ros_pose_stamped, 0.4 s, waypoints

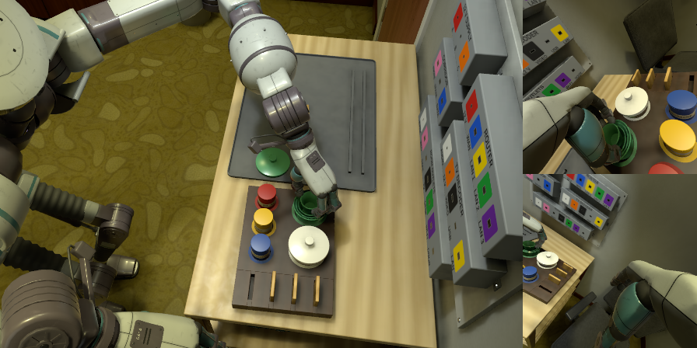R 576 -395 321, 0 0 -100, 100 0 0, 119, tips 21 -14 152, 30 130 154, 6 130 155. L 776 29 96, -1 0 -100, -79 61 1, 44, tips 22 -24 153, 34 -86 154, 9 -89 154. Base. Camera 727 -524 1060, -7 54 -84, 99 12 -1
right_pose: {position: {x: 0.5765, y: -0.3952, z: 0.3209}, orientation: {x: -0.707, y: -0.707, z: 0.000, w: 0.000}}
right_gripper: {position: 0.1190}
right_thumb: {thumb_x: 0.0213, thumb_y: -0.0135, thumb_z: 0.1519}
right_index: {index_x: 0.0300, index_y: 0.1296, index_z: 0.1536}
right_middle: {middle_x: 0.0057, middle_y: 0.1303, middle_z: 0.1545}
left_pose: {position: {x: 0.7758, y: 0.0287, z: 0.0959}, orientation: {x: 0.440, y: -0.898, z: -0.004, w: 0.002}}
left_gripper: {position: 0.0437}
left_thumb: {thumb_x: 0.0220, thumb_y: -0.0235, thumb_z: 0.1531}
left_index: {index_x: 0.0341, index_y: -0.0860, index_z: 0.1540}
left_middle: {middle_x: 0.0089, middle_y: -0.0891, middle_z: 0.1543}
base: {forward: 0.0000, left: 0.0000, turn_left: 0.000}

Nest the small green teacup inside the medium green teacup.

right_pose: {position: {x: 0.5758, y: -0.3951, z: 0.3208}, orientation: {x: -0.707, y: -0.707, z: 0.000, w: 0.000}}
left_pose: {position: {x: 0.7751, y: 0.0287, z: 0.0898}, orientation: {x: 0.436, y: -0.900, z: -0.004, w: 0.003}}
left_gripper: {position: 0.0288}
left_thumb: {thumb_x: 0.0212, thumb_y: -0.0244, thumb_z: 0.1525}
left_index: {index_x: 0.0338, index_y: -0.0860, index_z: 0.1536}
left_middle: {middle_x: 0.0088, middle_y: -0.0886, middle_z: 0.1535}
base: {forward: -0.0002, left: -0.0005, turn_left: 0.000}
